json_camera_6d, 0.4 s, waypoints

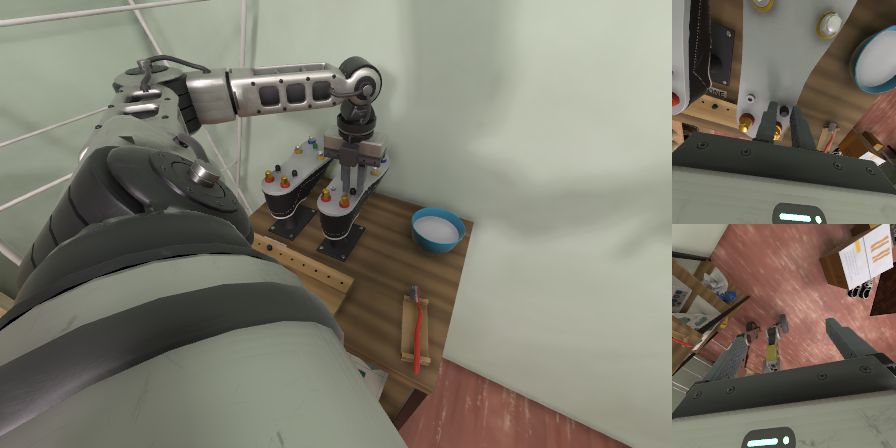R 431 280 89, 0 72 70, 53 59 -61, 110. L 36 -79 586, 0 72 70, 93 25 -26, 20. Base. Head 58 44. Camera 527, 0 -72 -69
{"right": {"position": [0.431, 0.280, 0.089], "rotation": [0.847, -0.370, 0.382, 0.532, 0.589, -0.609], "gripper": 0.110}, "left": {"position": [0.036, -0.079, 0.586], "rotation": [0.364, -0.648, 0.669, 0.932, 0.252, -0.262], "gripper": 0.020}, "base": [0.000, 0.000, 0.000], "head": [1.010, 0.768]}

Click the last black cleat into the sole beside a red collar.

{"right": {"position": [0.431, 0.281, 0.090], "rotation": [0.847, -0.370, 0.383, 0.532, 0.589, -0.609], "gripper": 0.110}, "left": {"position": [0.033, -0.090, 0.572], "rotation": [0.360, -0.649, 0.670, 0.933, 0.250, -0.260], "gripper": 0.020}, "base": [0.000, 0.000, 0.000], "head": [1.010, 0.768]}
